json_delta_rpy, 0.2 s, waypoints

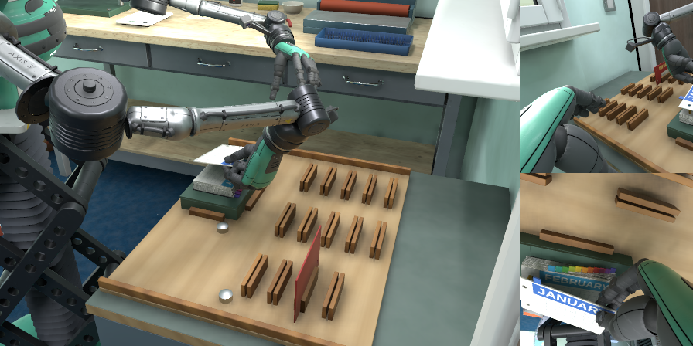R 436 -151 106, -72 65 -25, 3 -33 -94, 0, tips 14 41 124, 22 52 125, 5 53 125, -10 43 56, -22 42 51. L 573 129 137, -14 -61 -78, -55 71 -45, 96, tips 15 12 123, 21 -106 124, 4 -106 125, -13 -107 122, -28 -104 102. Base. Camera 446 -974 580, 5 86 -52, 100 -6 0

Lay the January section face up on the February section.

{"right": {"position": {"x": 0.4, "y": 0.0, "z": -7.7}, "rotation": {"roll": 0.5, "pitch": 0.0, "yaw": 0.1}, "thumb": {"thumb_x": 2.6, "thumb_y": 20.4, "thumb_z": -9.0}, "index": {"index_x": -1.3, "index_y": -10.9, "index_z": -4.3}, "middle": {"middle_x": -0.1, "middle_y": -8.0, "middle_z": -4.0}, "ring": {"ring_x": -0.1, "ring_y": -0.7, "ring_z": 0.1}, "little": {"little_x": 0.3, "little_y": 0.0, "little_z": -0.1}}, "left": {"position": {"x": 0.2, "y": 0.0, "z": 0.2}}, "base": {"forward": 0.1, "left": 0.1, "turn_left": 0.0}}
